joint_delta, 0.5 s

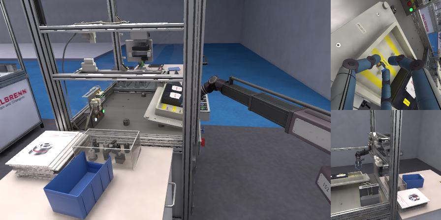R joints 59 183 190 49 -61 -6, 666 -717 145, 82 -7 -57, 20 -90 39, 23, tips 0 -20 147, 12 7 144, -20 12 147. Torso joints 607. Camera 608 503 669, 12 -90 -43, -99 -12 -3

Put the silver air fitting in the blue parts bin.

R528422422519523515485t500506498i500500500m505493497 T499
